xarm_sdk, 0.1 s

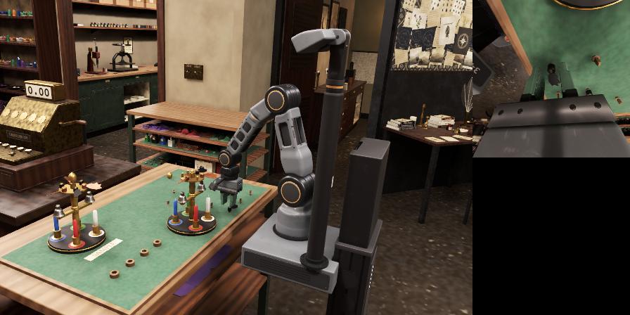R 363 -62 64, 0 0 -100, 100 -1 0, 28. Base. Camera -301 1276 731, 41 -86 -30, -90 -44 4
arm.set_servo_cartesian([362.8, -62.2, 63.6, -179.8, 0.1, 89.6])
arm.set_gripper_position(258)
base.move(0.0, 0.0, 0.0)

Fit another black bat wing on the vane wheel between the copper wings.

arm.set_servo_cartesian([362.2, -63.1, 58.9, -179.9, 0.2, 89.5])
